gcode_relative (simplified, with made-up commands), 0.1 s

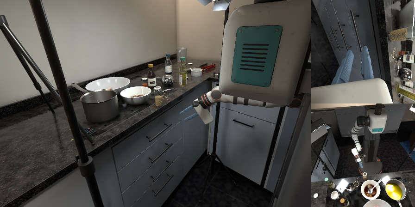R 386 -209 159, 75 32 -58, 60 5 80, 29. Camera -32 482 598, 60 -68 -42, -77 -63 -7

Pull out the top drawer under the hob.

G91 G1 X15.8 Y1.7 Z-18.7 A-0.4 B0.1 C-1.7 S29.3
